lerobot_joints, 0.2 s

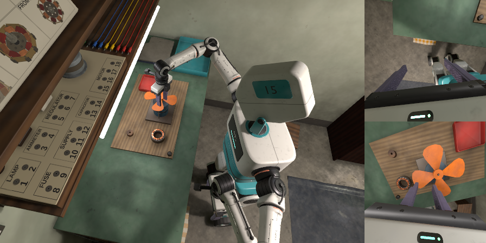R joints 127 58 -121 96 -71 89 -107, 462 -346 1057, 0 0 -100, -64 -77 0, 47. L joints 113 67 -83 138 118 -101 75, 272 240 1080, 0 0 -100, 0 -100 0, 128. Torso joints 388. Base. Camera 484 462 2103, -10 -53 -84, -99 9 6
{"right_j1.pos": 127.2, "right_j2.pos": 57.8, "right_j3.pos": -121.4, "right_j4.pos": 96.2, "right_j5.pos": -71.0, "right_j6.pos": 89.0, "right_j7.pos": -107.4, "right_grip.pos": 37, "left_j1.pos": 113.4, "left_j2.pos": 66.7, "left_j3.pos": -83.4, "left_j4.pos": 138.2, "left_j5.pos": 117.6, "left_j6.pos": -101.2, "left_j7.pos": 74.9, "left_grip.pos": 100, "t1.pos": 388.3, "forward.pos": 0.0, "left.pos": 0.0, "turn_left.pos": 0.0}

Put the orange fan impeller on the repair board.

{"right_j1.pos": 127.7, "right_j2.pos": 60.1, "right_j3.pos": -123.2, "right_j4.pos": 91.4, "right_j5.pos": -72.3, "right_j6.pos": 90.4, "right_j7.pos": -111.8, "right_grip.pos": 37, "left_j1.pos": 113.5, "left_j2.pos": 66.6, "left_j3.pos": -83.3, "left_j4.pos": 138.1, "left_j5.pos": 117.7, "left_j6.pos": -101.3, "left_j7.pos": 74.9, "left_grip.pos": 100, "t1.pos": 387.8, "forward.pos": -0.1, "left.pos": 0.0, "turn_left.pos": 0.0}
